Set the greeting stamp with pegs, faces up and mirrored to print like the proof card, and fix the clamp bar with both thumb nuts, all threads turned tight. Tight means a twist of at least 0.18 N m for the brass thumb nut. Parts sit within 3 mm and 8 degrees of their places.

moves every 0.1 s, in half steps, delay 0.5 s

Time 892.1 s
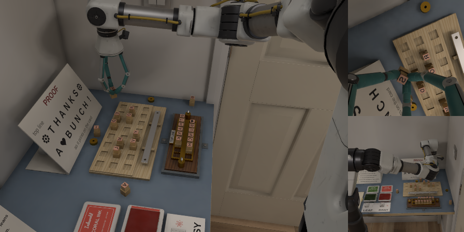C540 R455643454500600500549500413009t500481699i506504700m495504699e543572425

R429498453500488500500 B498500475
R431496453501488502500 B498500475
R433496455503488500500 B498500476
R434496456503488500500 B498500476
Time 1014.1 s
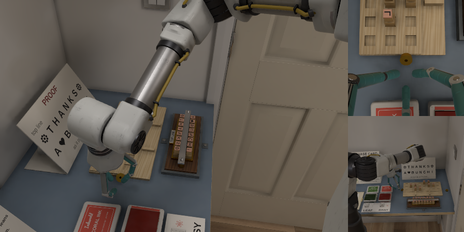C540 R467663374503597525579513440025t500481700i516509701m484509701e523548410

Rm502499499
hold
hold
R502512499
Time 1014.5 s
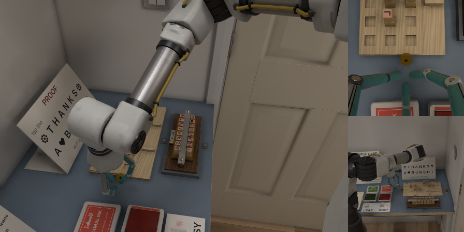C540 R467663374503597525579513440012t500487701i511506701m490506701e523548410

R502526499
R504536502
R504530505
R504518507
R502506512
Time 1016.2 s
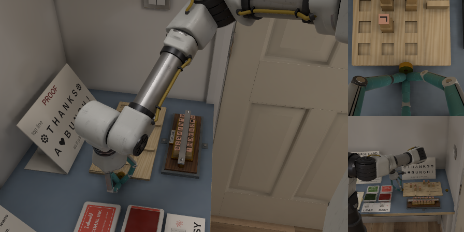C540 R467669379503597525579513440001t500493700i506504700m495503700e525551411

R502498496497500500500i499498500
R501492492493500501500m501500501
R501482489487500500500i500497499
R499462490484500503500i500499500
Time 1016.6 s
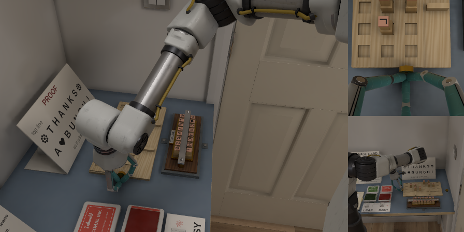C540 R468670380503597524579512440001t500493700i506504700m494503699e526551411

R498448494484500503500
R500444497484500503500i499500500e529462528
R500452497487500500500
R500470497
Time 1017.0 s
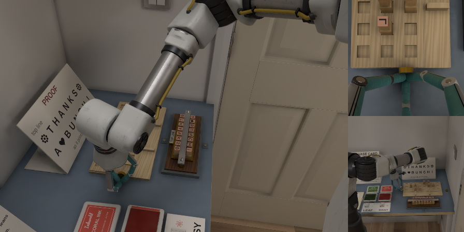C540 R468669380503598522579511440001t500493700i506503700m494504700e527550412

R502486499497500500500
Ri499500500
hold
hold
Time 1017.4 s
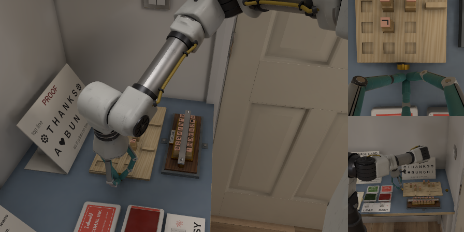C540 R467661378501599512579507439001t500493700i506503700m494504700e532544417

R501498517496500501500
R503498537492500499500
R504498557487500500500
R503498563486500502500
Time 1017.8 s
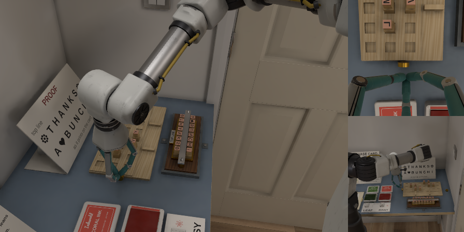C540 R468659378501599510579505439001t500493700i506503700m494504700e533543418

R504508554488500502500
R504522539491500502500
R503534519
R501536504
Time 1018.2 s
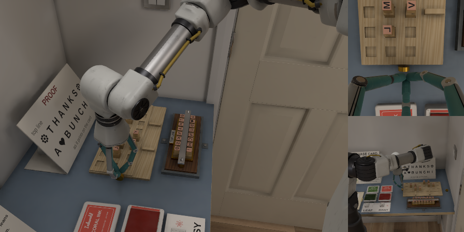C540 R468659382501600507579503439001t500493700i506503700m494504700e535543419

R499526493
R500516487
R499504483
R500500482
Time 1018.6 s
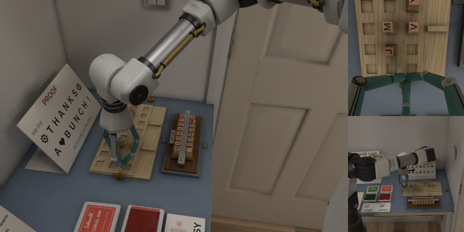C540 R468662391500600500579499439001t500493700i506503700m494504700e542544422

R499500480i499500499
R498500479i496502498
R499500477i493504498m499499500
R499500477i490502498m498499500
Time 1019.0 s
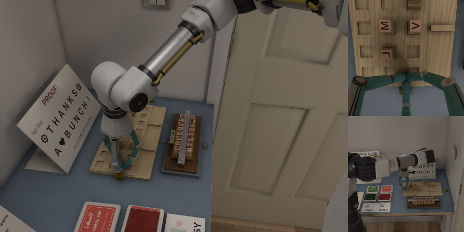C540 R468666390500600500579500439001t500493700i506503700m495504700e540546421

R499498474i488501497m498499500
R499496477
R499478480e496486501
R498458486i490501497m501500500
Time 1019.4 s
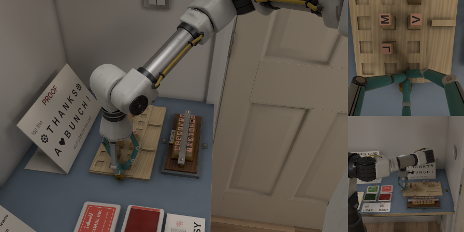C540 R468666388500600500579500439004t500493700i512501700m495504700e540547421

R499444493
R502446496
R502462499
R502480499
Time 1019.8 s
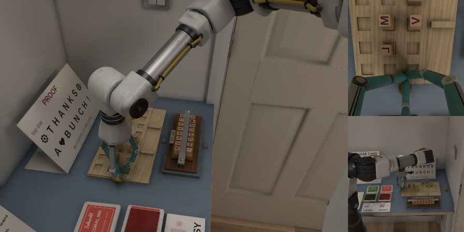C540 R467666385500600500579500439001t500493700i507501700m493503700e539547420

hold
hold
hold
Rt500495500i507503501m497502500
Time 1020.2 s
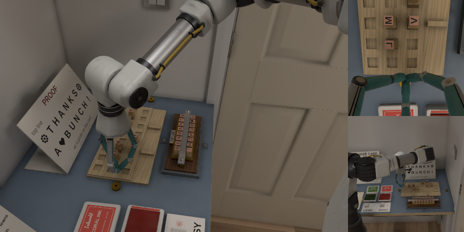C540 R467658384500600500579500439000t500493700i504503699m493504700e539543421

Rt500489500i511506501m492505500
Rt500485500i516508501m487508500
Rt500488500
hold
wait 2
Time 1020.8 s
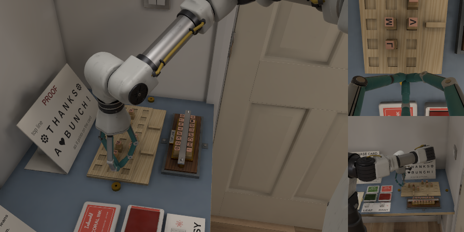C540 R467656384500600500579500439005t500491700i506504699m492504700e539541422

hold
hold
hold
R495506475500492500500t500497500i503502500m498502500
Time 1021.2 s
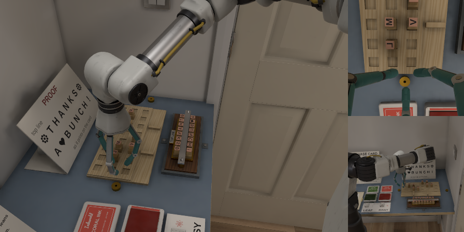C540 R467656384500600500579500439033t500477700i520511700m480511700e539541422

R491516455501484502500
R490534451501484502500
R495544463501488502500
R497536481
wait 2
R503498497500500500500
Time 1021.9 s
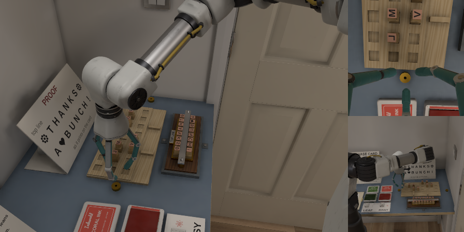C540 R466659379500600500583500445040t500473700i523513700m478513700e536544420

hold
Rt500504500i497498500m503497500
R500510497t500503499i496498499m504497499
R500520497t500508498i490494497m510494497
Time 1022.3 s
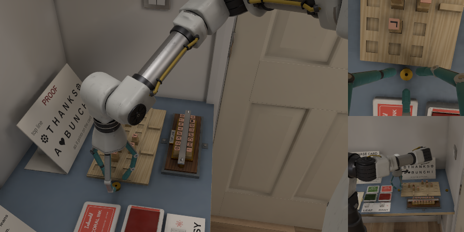C540 R465664377499600500585501447040t500473700i523513700m478513700e534547418

R502530499t500501499i498499499m502499499
R502530499t500505499i494497498m506496498
R503520497t500499501i503502501m496502501
Ri502501501m497502501
R500500497i503502502m496503502
hold
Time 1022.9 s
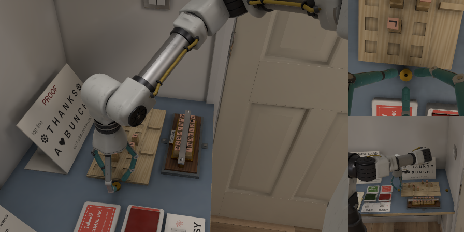C540 R466666376500600500585500447026t500479698i517509698m484509698e534549417

Ri502501501
Rt500502500i499499500m502499500
Rt500504500i497497500m504497500
Rt500504500
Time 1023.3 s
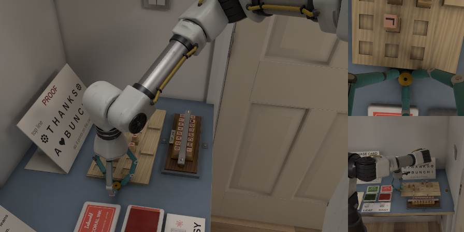C540 R466670377500600500585500447028t500479699i517510698m482510699e534550417

Rt500504500i496498500m504498500
Rt500499500i501500500m504498500
Rt500504499i494497498m506497498
Rt500509496i488493495m512493495
Rt500515495i482490493m516490493
hold
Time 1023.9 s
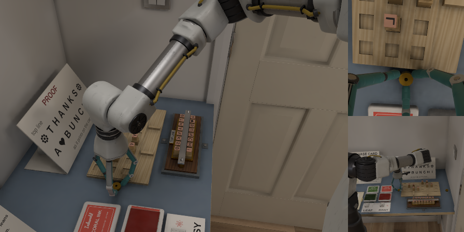C540 R466670376500600500585500447024t500482699i516509699m485509699e534550417

Rm516491494
Rt500512497
Ri483489494
hold
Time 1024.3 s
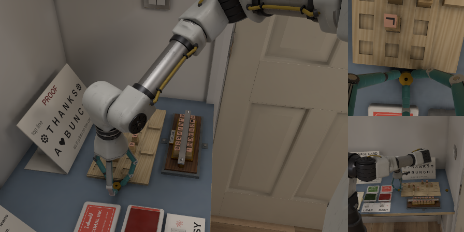C540 R466670376500600500585500447021t500483699i515508699m486508699e534550417

hold
R500476497e498480504
R500450497
R499416498
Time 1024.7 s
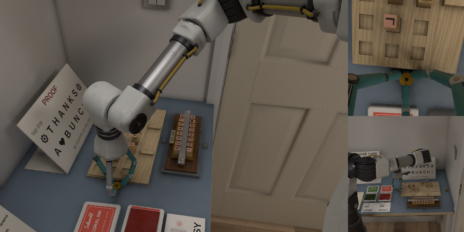C540 R466670377500600500585500447020t500484699i514509699m486507699e534550417

R507400499500496497500
R537406510500478497500
R573426522500456497500t500512496m517493494
R613456535502436499500
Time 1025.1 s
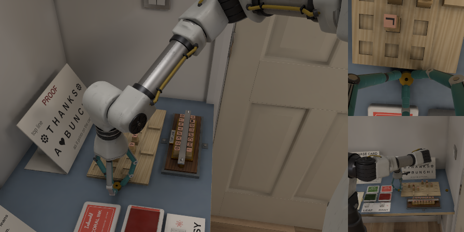C540 R466668377500600500585500447020t500484699i514509699m486507699e534547417

R634478541500422500500
R644494543499416498500
R644498543500414497500e645494535
R639500540500418497500e647498525
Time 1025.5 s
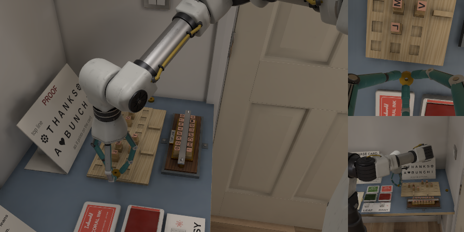C540 R467654377500600500587500450020t500484699i514509699m486507699e537540420

R626504537502426499500
R593516526502444499500
R557528515502464499500
R524524503
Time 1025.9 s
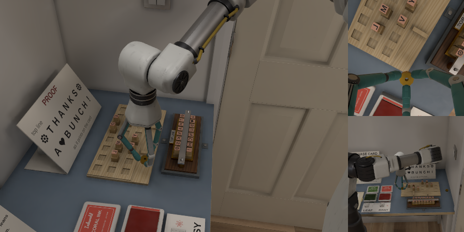C540 R489649384500600501600500491020t500484699i515509699m487508699e557534429

R507512499500494497500
R500500497
hold
hold
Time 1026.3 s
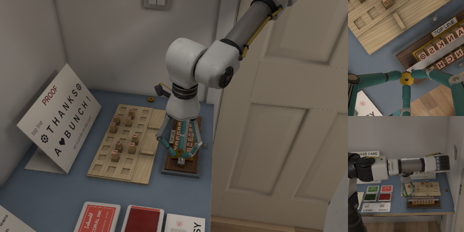C540 R511650392500600501593500536020t500484699i515509699m487509699e580534432

R490504503503500500500t500511497i482489493m516491494
R484510509
R484516509503500500500
R491516505
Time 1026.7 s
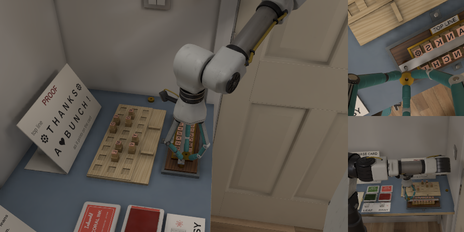C540 R514653392501600501590499543020t500484699i515509699m487509699e582536432

R497516500
R500514497
hold
R500502497501504502500
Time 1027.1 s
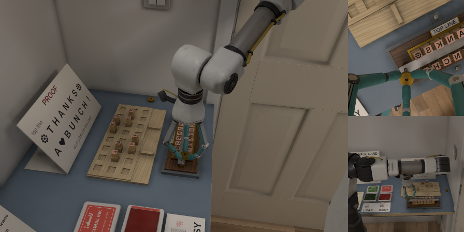C540 R512655394501600502590498543020t500484699i515508699m487508699e579536432

R500498497501522502500
R499500498500548500500
R499500498500582500500
R499498498500610500500i481491492m515489494
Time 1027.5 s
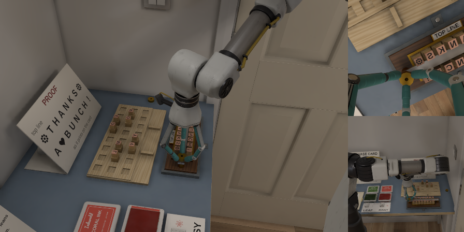C540 R511658394501600502590498543020t500484699i515508699m487508699e578538432

R499498498500628500500e509514498
R498500501500632500500i480493493m514488494
R498500501500634500500t501509497i483495494m511489495
R500498500502634499500t501507498i485496495m510490496
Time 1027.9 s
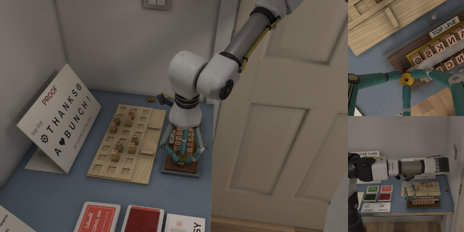C540 R511658394501600503595498532020t500484699i515507699m487509699e578538432

R500498500502634499500t501508497i483494494m512489495
R500500500500634500500t501510497i481493493m514489494e516512497
R500500500500634500500t501509497i483493494m513490495
R500498500500634500500t501510497i482492493m515489494
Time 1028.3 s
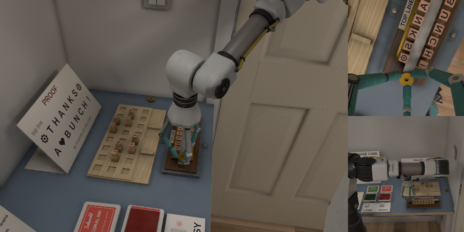C540 R511658394502600501588498453019t500484699i515507699m487509699e580542431

R502498499500634500500t501511497i481492493
R502498499500634500500t501511497
R502500499500634500500t501511497e521508498
R502500499500634500500
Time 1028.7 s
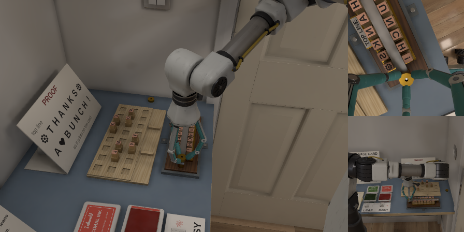C540 R511658395503600499536498407020t500484699i514509699m486509699e582544431

R502500499502634499500
R503500497502634499500
R503500497500634500500
R503500497501634502500e520510496
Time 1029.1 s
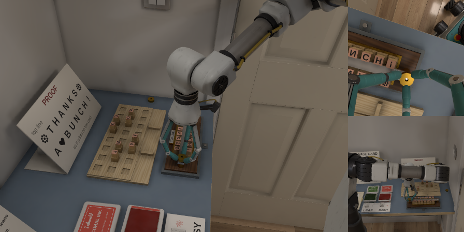C540 R512658395501600497457498410020t500484699i514509699m486508699e586546431

R503500497500634500500
R502500496500634500500
R502500496500634500500
R502500496500634500500e507510496
